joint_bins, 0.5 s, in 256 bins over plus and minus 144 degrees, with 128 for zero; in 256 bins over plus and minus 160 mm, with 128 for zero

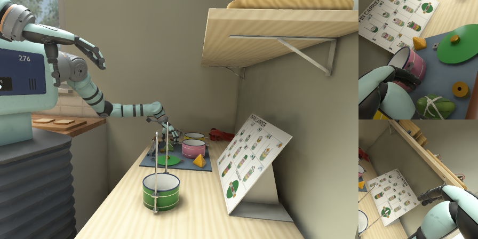R joints 66 56 -39 136 81 -75 65, 382 -26 1267, 27 32 -91, 58 70 42, 81, tips 13 -10 103, 20 89 104, 5 90 105. L joints -14 45 36 79 96 -79 -28, 286 628 922, 4 -1 -100, -99 13 -4, 68, tips 13 1 104, 20 -79 105, 5 -80 105. Torso joints 376. Base. Camera 768 -348 1259, -39 90 -19, 91 41 4

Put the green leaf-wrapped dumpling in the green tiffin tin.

128 128 128 128 128 128 128 255 128 128 128 128 128 128 128 128 128 130 127 125 124 124 131 127 216 128 128 128 128 128 128 128 128 128 128 128 128 128
